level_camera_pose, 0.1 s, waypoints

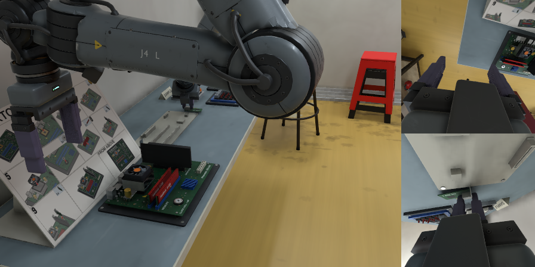R -73 523 1379, 0 80 61, -99 -7 11, 18. L -252 285 570, 0 100 0, 27 0 96, 94. Base. Camera 550, -2 42 91, 100 5 0
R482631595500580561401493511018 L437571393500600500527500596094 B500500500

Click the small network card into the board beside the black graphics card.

R482623595501580560401492512008 L437572393 B500500501
